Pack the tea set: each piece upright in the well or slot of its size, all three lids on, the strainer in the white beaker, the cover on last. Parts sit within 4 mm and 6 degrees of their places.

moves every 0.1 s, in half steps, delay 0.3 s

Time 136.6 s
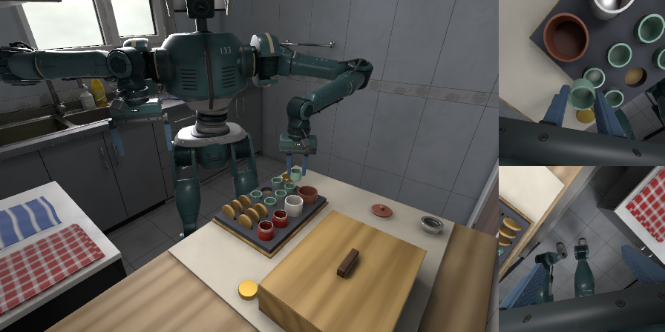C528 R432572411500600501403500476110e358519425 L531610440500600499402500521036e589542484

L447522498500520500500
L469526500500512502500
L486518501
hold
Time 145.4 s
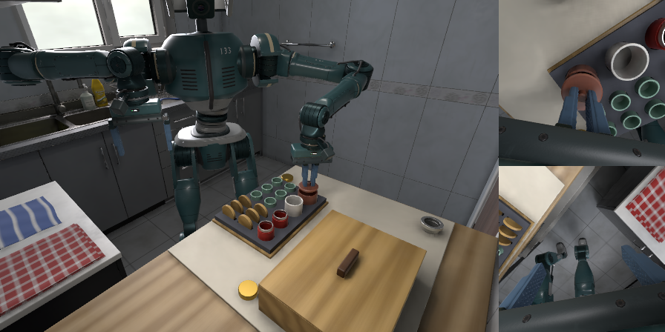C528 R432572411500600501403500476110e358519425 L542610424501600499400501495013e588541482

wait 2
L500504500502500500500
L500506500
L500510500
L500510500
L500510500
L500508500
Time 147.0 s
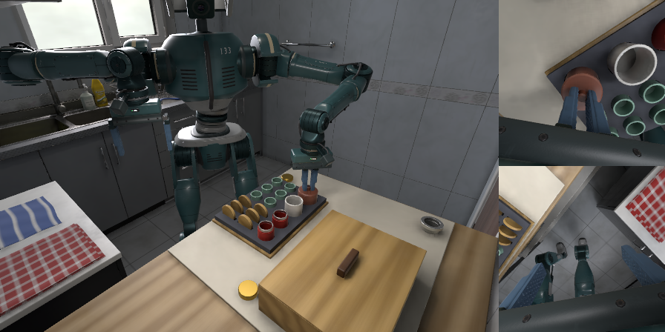C528 R432572411500600501403500476110e358519425 L542614424501600500400501495013e588543482

hold
hold
L498486509
L494464522502500502516
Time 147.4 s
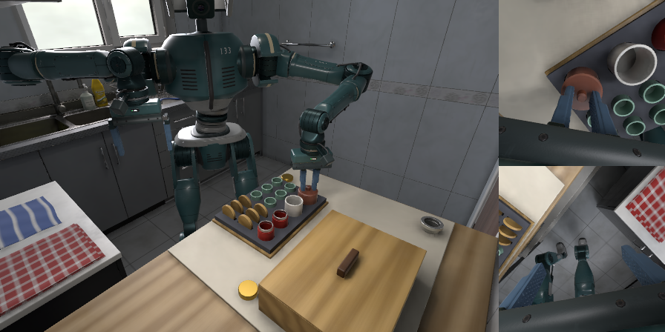C528 R432572411500600501403500476110e358519425 L542614424501600500400501495024e588543482

L487464549509500502500
L480486582513500502527
L475512601516500501500
L474528607516500501500
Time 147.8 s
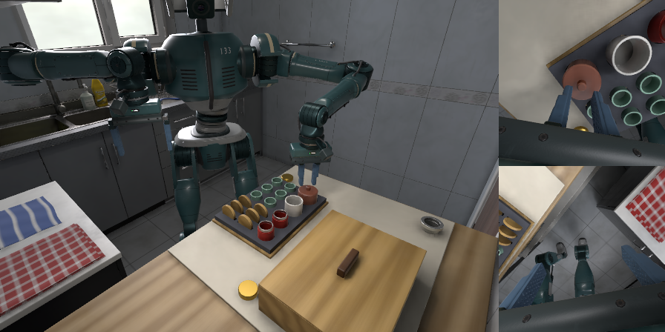C528 R432572411500600501403500476110e358519425 L540608429500600503400500495037e589541485

L475538601516502501500
L474546597516502501500e504512520
L479546578512500500500
L487538549508500500500
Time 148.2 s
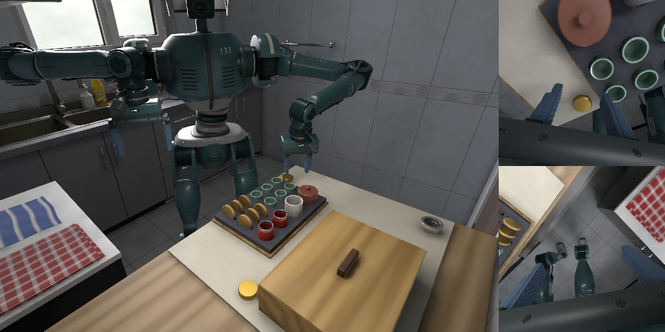C528 R432572411500600501403500476110e358519425 L535613452499599514400500496055e591543492

L495526525
L498510509
L498502502
L500500500
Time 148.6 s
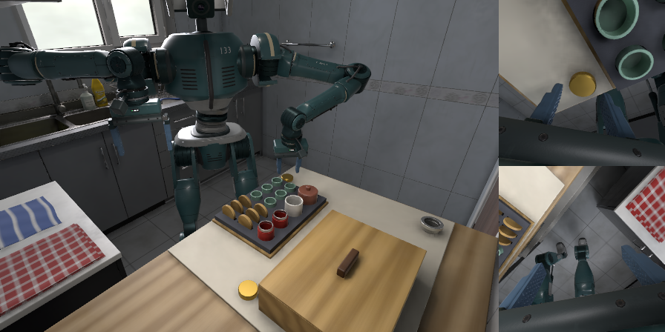C528 R432572411500600501403500476110e358519425 L531621464499598521400500496055e591546494

hold
L502504498500498500500
L500514498
L500522500
L500524500
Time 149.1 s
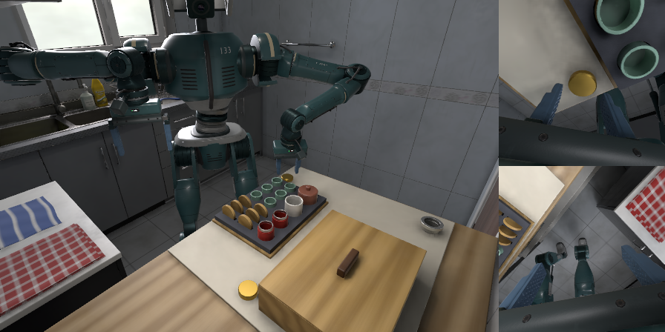C528 R432572411500600501403500476110e358519425 L531622464499598521400499496055e591546494

L500520500
L500512500
L500506500
hold
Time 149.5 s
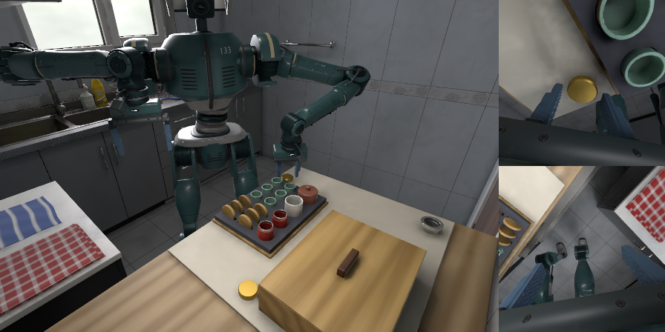C528 R432572411500600501403500476110e358519425 L531626464498598521400499495055e591547493

hold
L500500500500500500482
hold
hold
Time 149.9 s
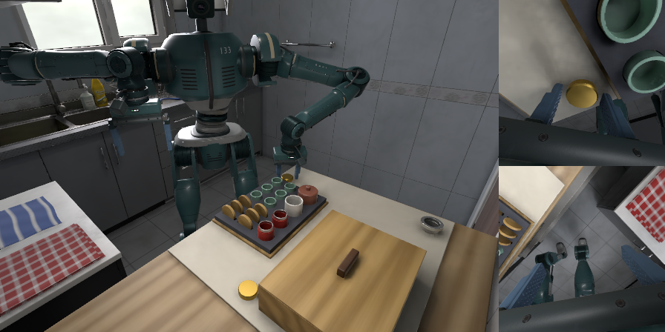C528 R432572411500600501403500476110e358519425 L531627464499598521400499495055e590548493

hold
L500494498
L499472496500498500493
L497448486500496500504
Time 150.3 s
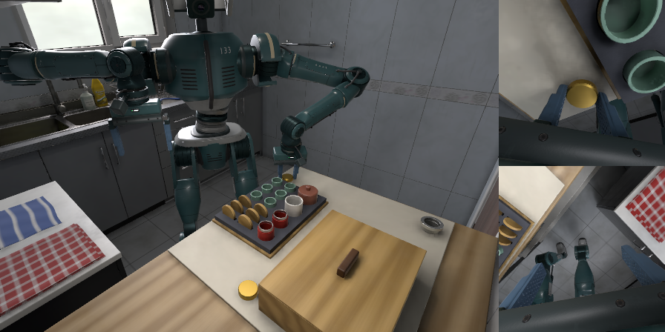C528 R432572411500600501403500476110e358519425 L531628464499598521400499495043e590548493

L492434461500492500500
L486434438500486500500
L482444418502482500500e482484438
L480460408502480500500
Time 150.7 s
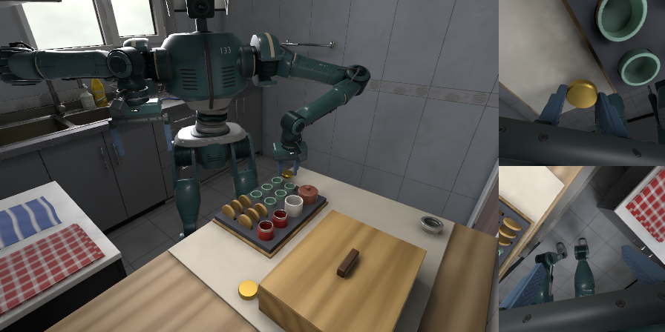C528 R432572411500600501403500476110e358519425 L531621462498598520400499494043e591546493

L478470400500478500500
L478478398498478500500
L477484396498478500500
L479490396498476500500
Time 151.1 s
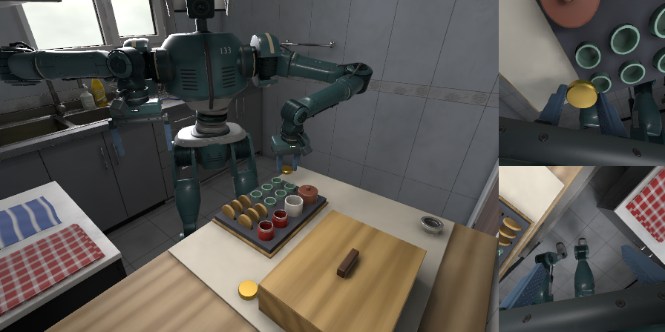C528 R432572411500600501403500476110e358519425 L527609443495598521402500479043e586543478

L479498396500476500500
L478504398500478498500
L478510400498478498500
L482516408498480498500
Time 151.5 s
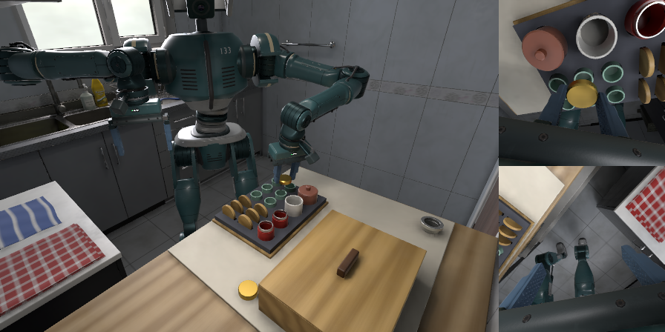C528 R432572411500600501403500476110e358519425 L522606420492598520408500462043e576544463

L488526437498486500500
L493530465498492500500
L499520486
hold
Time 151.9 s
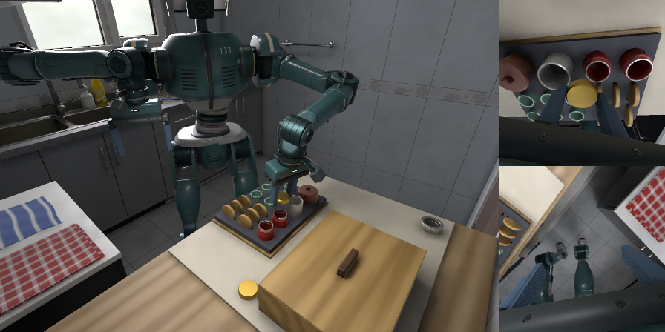C528 R432572411500600501403500476110e358519425 L518608399489598519414500448043e564546452

hold
hold
L502500500500498500500
hold
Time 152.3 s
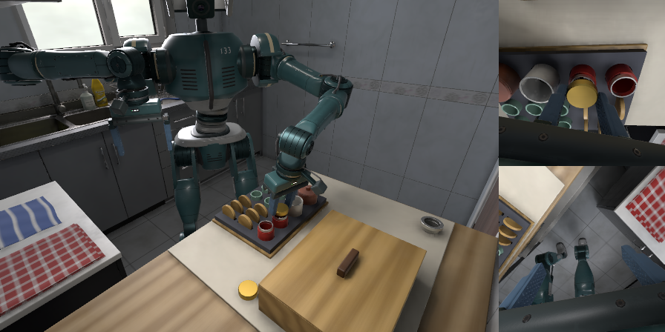C528 R432572411500600501403500476110e358519425 L517611396489598518416500446043e562547451

L500502500
L500506500500500498500
L500510500
L500510500
L500510500
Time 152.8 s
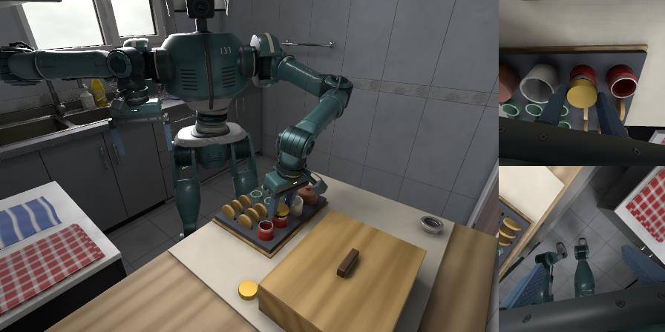C528 R432572411500600501403500476110e358519425 L518612396489598517416500446043e562547451

L500510500
L500510500
L500512502
L500500500
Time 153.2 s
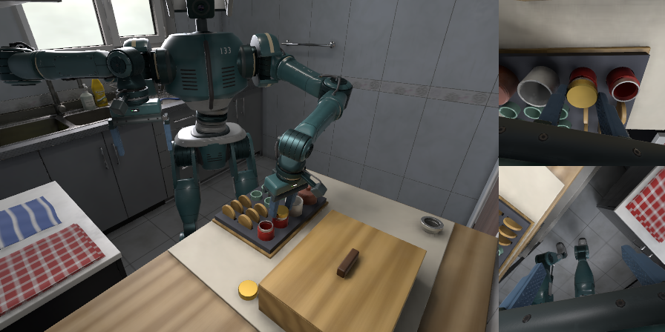C528 R432572411500600501403500476110e358519425 L518614396489598517416501446043e562548451

hold
hold
hold
hold
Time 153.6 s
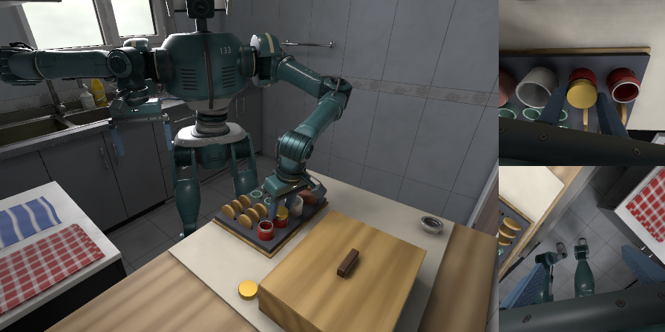C528 R432572411500600501403500476110e358519425 L518614396489598517416500446043e562548451

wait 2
L498498502498500500500
L496498503
L498500502
L500504500
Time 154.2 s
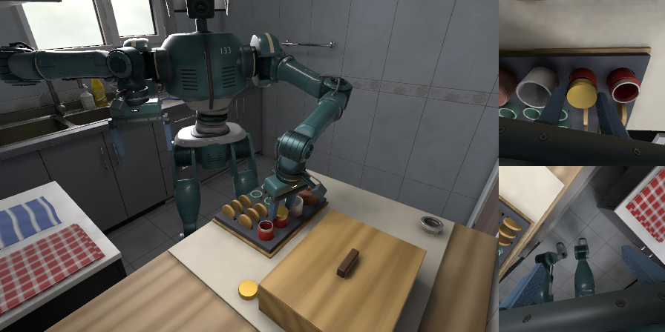C528 R432572411500600501403500476110e358519425 L518614396489598517416500446043e562548451

L500506500
L500508500
L500510500
L500508500
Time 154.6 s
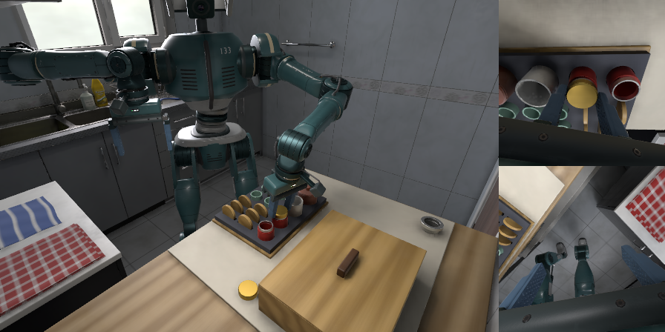C528 R432572411500600501403500476110e358519425 L517614397489598516416500446043e562548451

L500504500
hold
hold
L500502500500500500510
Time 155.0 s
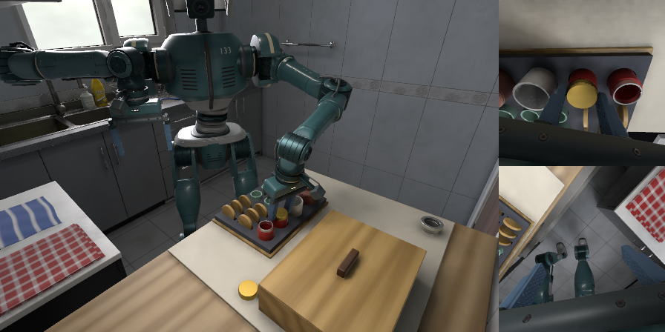C528 R432572411500600501403500476110e358519425 L517615397489598516416500446043e562549451

L500500500500500500506
L500490500
L500480500
L498482502
L499488504
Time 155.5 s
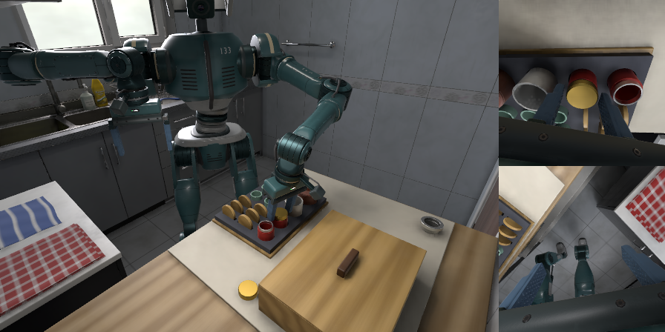C528 R432572411500600501403500476110e358519425 L517616397490598516416500446049e562549451

hold
hold
L498500500500500500471
hold
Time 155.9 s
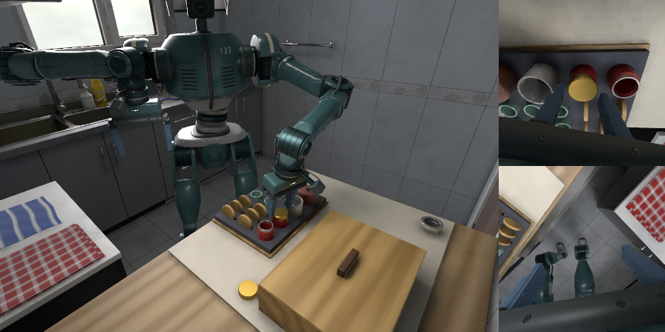C528 R432572411500600501403500476110e358519425 L517612397489598516416500446049e563547452

hold
hold
hold
hold
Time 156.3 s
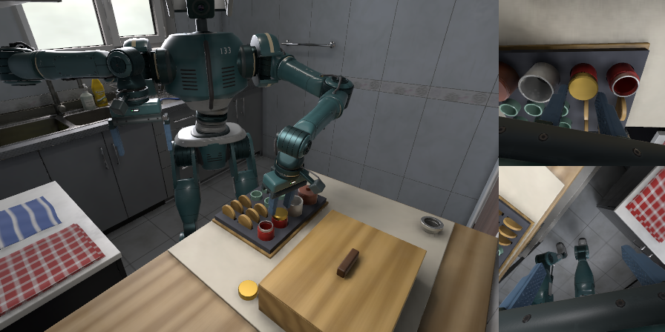C528 R432572411500600501403500476110e358519425 L517612397489598516416500446036e563547452

hold
L500504500
L500510500
L500514500
L500518500
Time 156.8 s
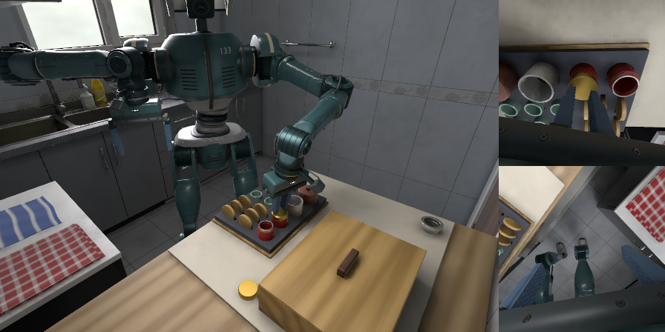C528 R432572411500600501403500476110e358519425 L517612397489598516416500446020e563547451

L502524500
L500530502
hold
hold
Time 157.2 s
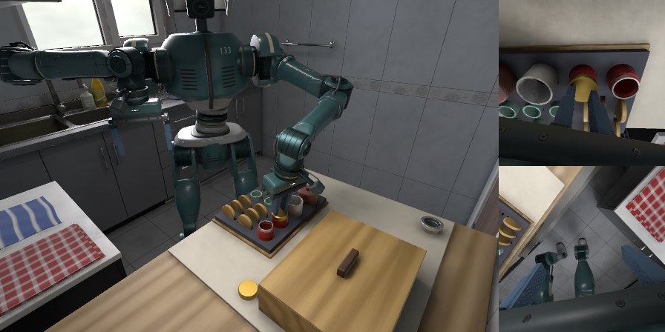C528 R432572411500600500403500476110e358519425 L517613397489598516416500446020e563548451

L500516502
L500504502
L500498502
L500492502
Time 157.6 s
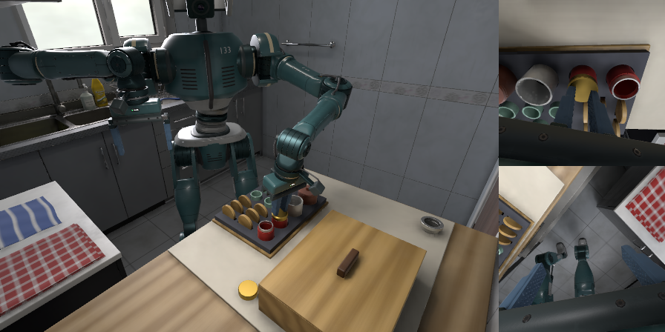C528 R432572411500600500403500476110e358519425 L517613397490598516416500446020e563548451

L500490500
hold
L500500500
hold
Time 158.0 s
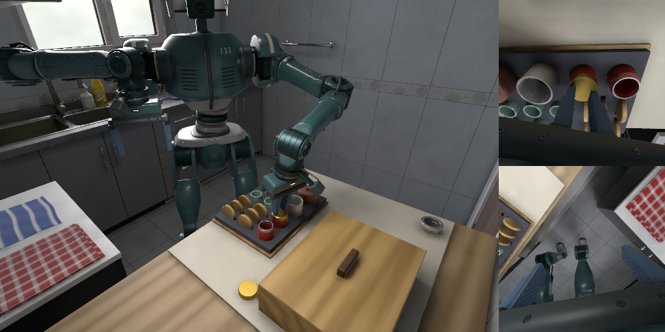C528 R432572411500600501403500476110e358519425 L517612397490598516416500446020e563547451

L500496500
L500478500498500498500
L502456498493500495500
L503436495486500491500
L503430495479500488500
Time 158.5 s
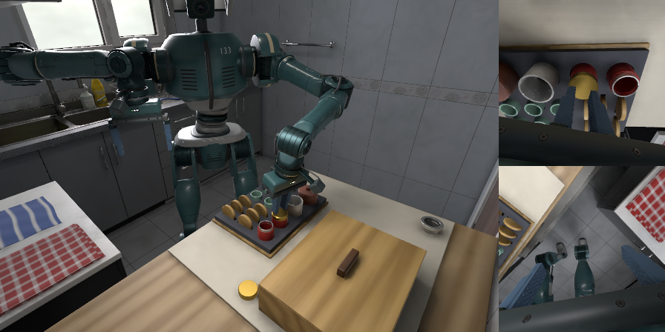C528 R432572411500600501403500476110e358519425 L517612397489598516416500446020e563547451

L503452495482500489500
L501480496488500492500
hold
L500500500498500498500
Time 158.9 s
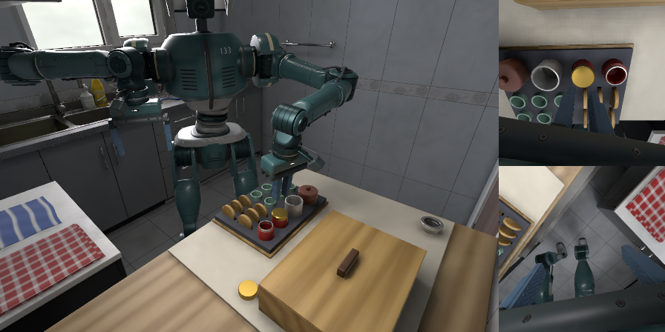C528 R432572411500600501403500476110e358519425 L517598396497600504416499446020e567539453

L500500500
hold
B500500499
B500500492
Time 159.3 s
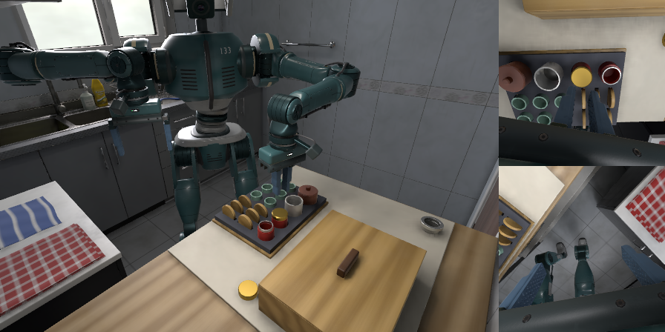C528 R432572411500600501403500476110e358519425 L518596396500600500416500446020e567539453

B500500479
B500500465
B500500452
B500500442
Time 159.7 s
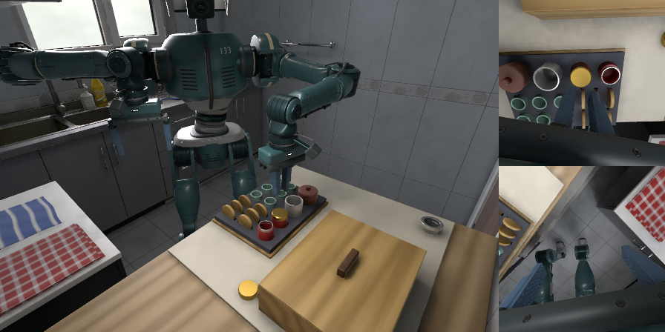C528 R430572411500600501403500478110e355519428 L516596395500600500415500447020e566539450

B500500434
B500500429
B500500428
B500500431
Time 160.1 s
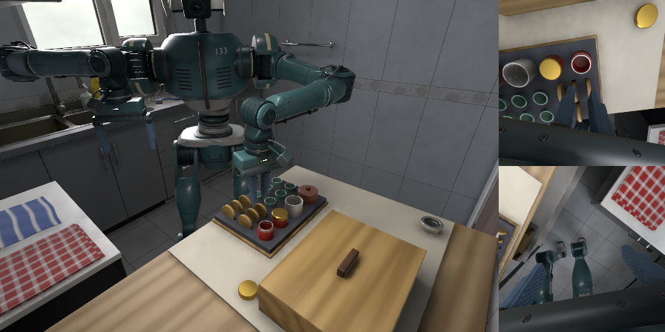C528 R418572416500600501400500490110e346519441 L500596388500600500409500458020e558539438

B500500437
B500500445
B500500457
B500500470
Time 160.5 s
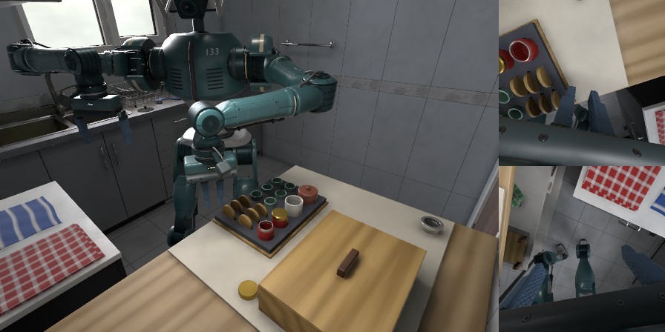C528 R398572427500600501401500512110e334519467 L473596382500600500402500479020e540539418

B500500485
hold
hold
L514490489500490500500 B500500500
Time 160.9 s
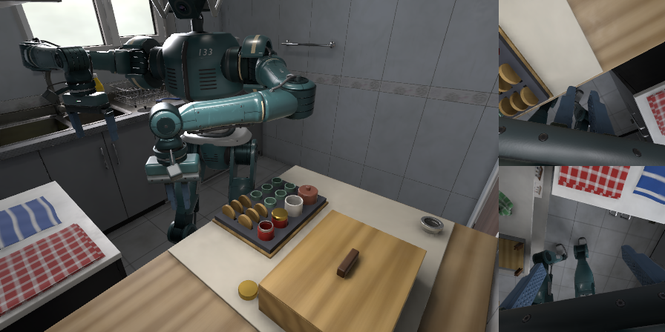C528 R387572436500600501403500526110e329519485 L454596382500600500400500493020e525539407

L528484476500480500511
L549496460500466500500
L566518444500454500520
L571532439500450500500
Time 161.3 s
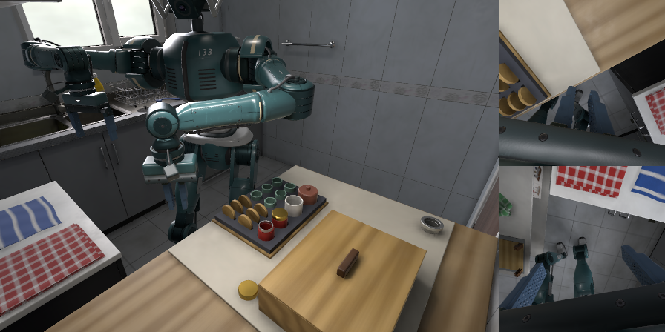C528 R387572436500600501404500526110e329519485 L456595380500600500401500488020e527538408

L570538441500450500515
L570540443500450500500
L570544443500452500500
L568548442500452498500
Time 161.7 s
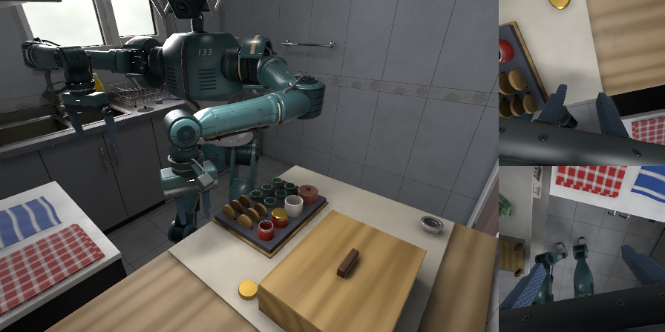C528 R387572436500600501404500526110e329519485 L470599368500600500410500456049e534540410

L564550444498454498500
L561552447498456500500
L556552454500460500500
L537548468500474500500
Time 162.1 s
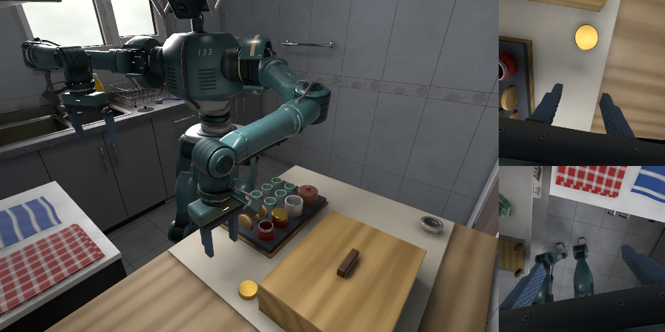C528 R387572436500600501404500526110e329519485 L485609356500600501433500426055e536544411

L519538482498486498500
L507520493
hold
L500500500500500500500
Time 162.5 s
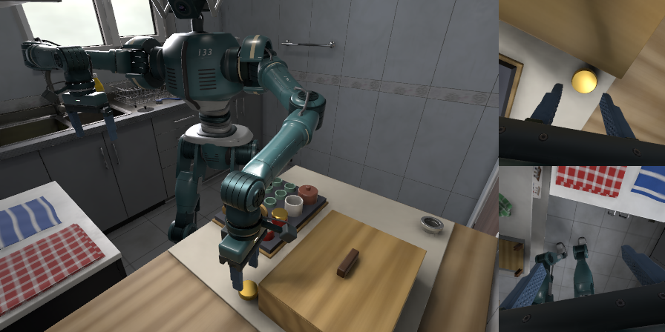C528 R387572436500600501404500526110e329519485 L495619348499600501452500412055e533548411

hold
hold
hold
hold
L498500500
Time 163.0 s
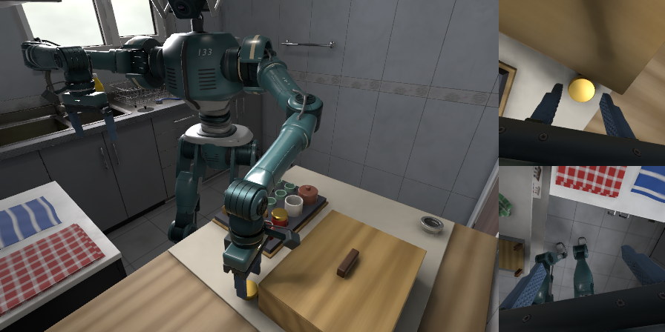C528 R387572436500600501404500526110e329519485 L496622347500600500454500411055e532549411

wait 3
L498508500
L498518500
L498526500
L500528500
L500522500
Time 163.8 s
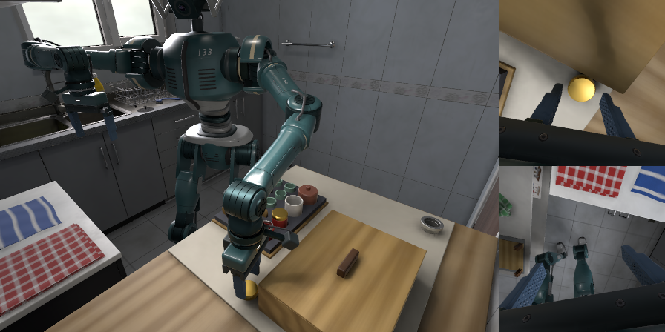C528 R387572436500600501404500526110e329519485 L496624347500600500454500411055e531550411

L500512500
hold
L500502500
L500500500500500500483
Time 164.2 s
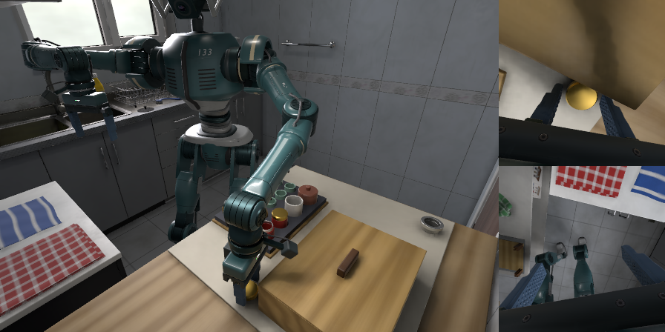C528 R387572436500600501404500526110e329519485 L496628347500600500454500411055e530552411

hold
hold
hold
L500496500
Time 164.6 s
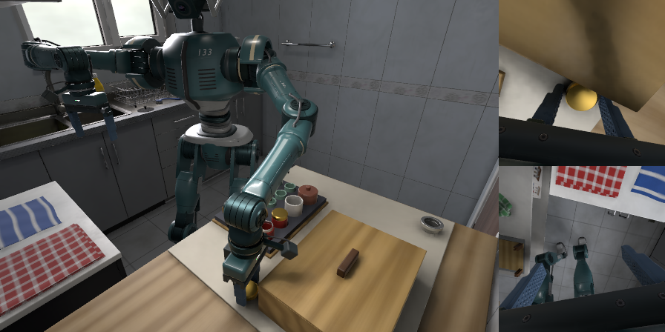C528 R387572436500600501404500526110e329519485 L496628347500600500454500411048e530552411

L504476509500502500492
L509452523500506500500
L516440552500512500500
L524442579500516500500
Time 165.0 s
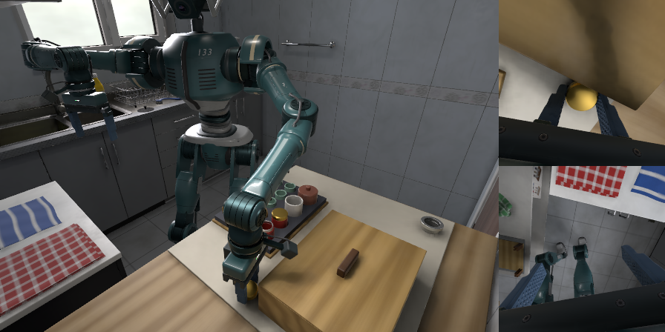C528 R387572436500600501404500526110e329519485 L496626348500600500454500411043e532551411

L531450594502518500500
L532458600502520500504
L532468602502520500500
L529482596502518502500e565476548
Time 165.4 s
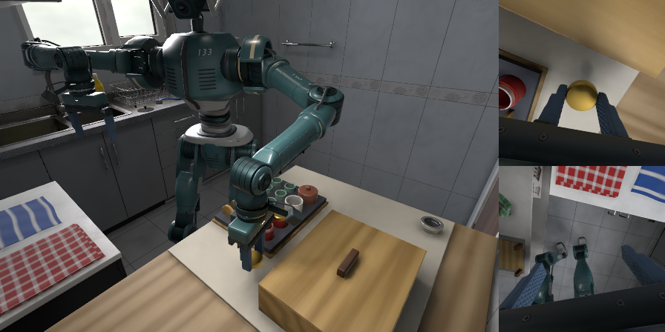C528 R387572436500600501404500526110e329519485 L501614363500600499444499417043e551545418

L522502571504514501500e542486535
L513518542502508500500
L506518519502504500500
L503506505
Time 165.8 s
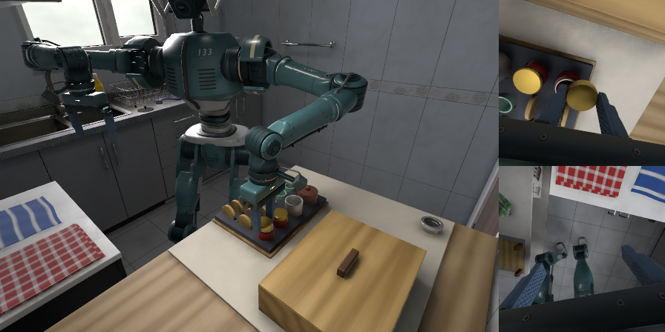C528 R387572436500600501404500526110e329519485 L507609382500600499434499425043e565540429

hold
hold
hold
L500502500
L498506500
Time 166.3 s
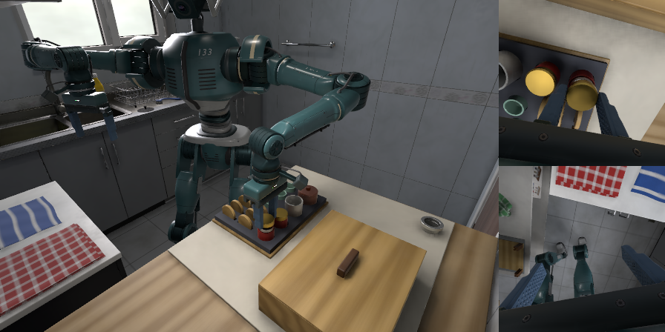C528 R387572436500600501404500526110e329519485 L507612385500600500433500426043e566541430

L500508500
L500510500
L500510500
L500510500
L500510500
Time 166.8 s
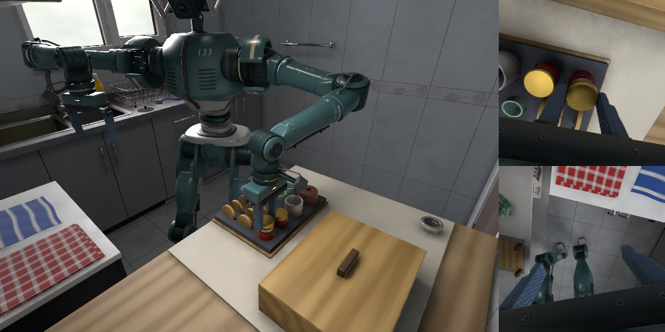C528 R387572436500600501404500526110e329519485 L507613385500600500433500426043e566541430

L500508500
L500508500
hold
hold
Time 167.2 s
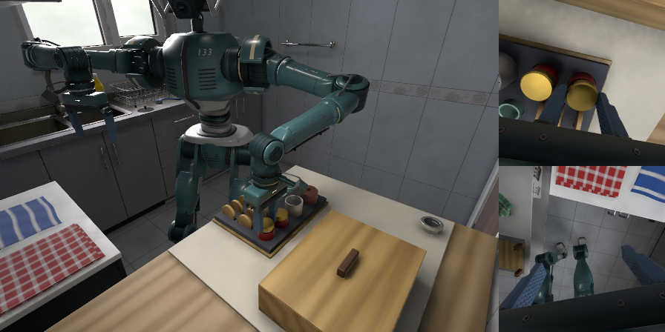C528 R387572436500600501404500526110e329519485 L507615385500600500433500426043e566542430

L500500500500500500510
L500500500500500500506
hold
L500492500
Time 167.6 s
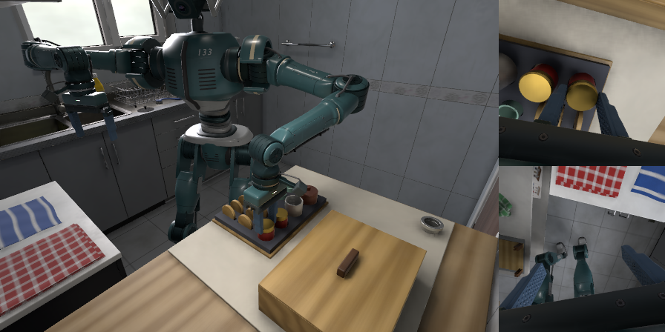C528 R387572436500600501404500526110e329519485 L507616385500600500433500426048e565542430

L500482500
L500482500
L500488500
L500492500
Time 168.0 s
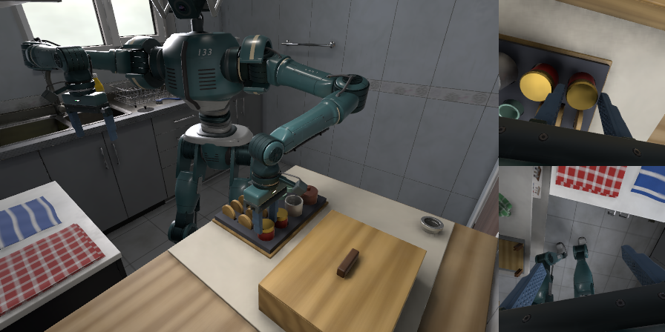C528 R387572436500600501404500526110e329519485 L507614385500600500433500426049e566542430

hold
hold
L500500500500500500471
hold
